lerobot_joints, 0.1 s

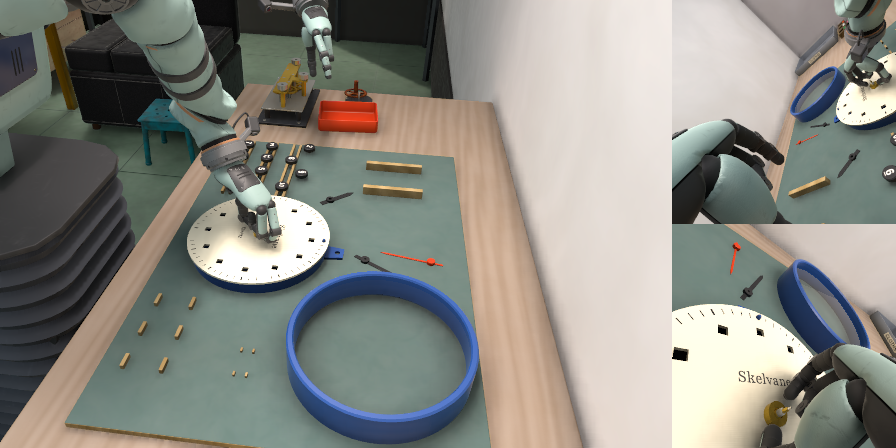R joints 122 10 -122 98 -120 83 -49, 446 0 33, 1 -1 -100, 74 -67 2, 15, tips 14 20 90, 14 59 91, 5 36 62. L joints 64 97 -66 103 163 -46 -59, 491 310 171, 15 -27 -95, -45 84 -31, 48, tips 13 2 104, 13 -80 105, 5 -36 62. Torso joints 216. Base. Camera 622 -597 520, -8 79 -60, 99 12 3
{"right_j1.pos": 121.6, "right_j2.pos": 9.9, "right_j3.pos": -121.6, "right_j4.pos": 98.4, "right_j5.pos": -119.9, "right_j6.pos": 83.2, "right_j7.pos": -49.3, "right_grip.pos": 19, "right_thumb_x.pos": 14.2, "right_thumb_y.pos": 19.6, "right_thumb_z.pos": 90.4, "right_index_x.pos": 14.0, "right_index_y.pos": 59.2, "right_index_z.pos": 91.2, "right_middle_x.pos": 5.5, "right_middle_y.pos": 36.3, "right_middle_z.pos": 61.9, "left_j1.pos": 63.8, "left_j2.pos": 96.6, "left_j3.pos": -65.8, "left_j4.pos": 103.4, "left_j5.pos": 162.9, "left_j6.pos": -46.4, "left_j7.pos": -59.2, "left_grip.pos": 59, "left_thumb_x.pos": 13.2, "left_thumb_y.pos": 1.9, "left_thumb_z.pos": 104.2, "left_index_x.pos": 12.7, "left_index_y.pos": -80.5, "left_index_z.pos": 104.7, "left_middle_x.pos": 5.1, "left_middle_y.pos": -36.2, "left_middle_z.pos": 62.3, "t1.pos": 215.6, "forward.pos": 0.0, "left.pos": 0.0, "turn_left.pos": 0.0}

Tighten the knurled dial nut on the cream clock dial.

{"right_j1.pos": 121.2, "right_j2.pos": 9.5, "right_j3.pos": -121.7, "right_j4.pos": 97.8, "right_j5.pos": -119.9, "right_j6.pos": 83.3, "right_j7.pos": -49.1, "right_grip.pos": 14, "right_thumb_x.pos": 14.2, "right_thumb_y.pos": 24.6, "right_thumb_z.pos": 90.4, "right_index_x.pos": 14.0, "right_index_y.pos": 54.2, "right_index_z.pos": 91.2, "right_middle_x.pos": 5.5, "right_middle_y.pos": 37.1, "right_middle_z.pos": 61.8, "left_j1.pos": 63.8, "left_j2.pos": 96.6, "left_j3.pos": -65.8, "left_j4.pos": 103.5, "left_j5.pos": 162.9, "left_j6.pos": -46.4, "left_j7.pos": -59.1, "left_grip.pos": 59, "left_thumb_x.pos": 13.1, "left_thumb_y.pos": 1.8, "left_thumb_z.pos": 104.2, "left_index_x.pos": 13.2, "left_index_y.pos": -80.6, "left_index_z.pos": 104.4, "left_middle_x.pos": 5.1, "left_middle_y.pos": -36.4, "left_middle_z.pos": 62.0, "t1.pos": 215.6, "forward.pos": -0.1, "left.pos": -0.1, "turn_left.pos": 0.0}
